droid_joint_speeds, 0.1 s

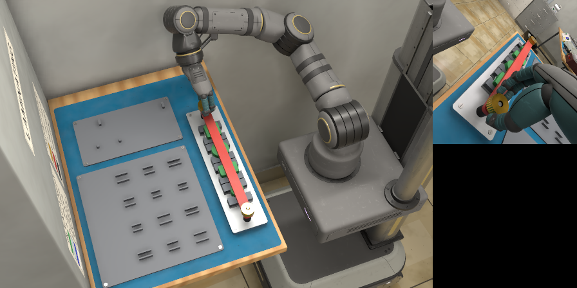R joints 89 74 113 86 -36 107 -74, 366 -154 884, 0 0 -100, -2 100 0, 31, tips 13 18 105, 20 61 105, 5 61 105. Torso joints 337. Base. Camera 614 655 1980, -18 -52 -83, -94 33 0

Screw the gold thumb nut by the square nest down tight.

[0.02, 0.00, 0.00, 0.03, 0.00, -0.01, 0.00, 0.62, 0.000, 0.000, 0.000, 0.000, 0.000, 0.000, 0.000, 0.000, 0.000, 0.000, 0.000, 0.000, 0.00]
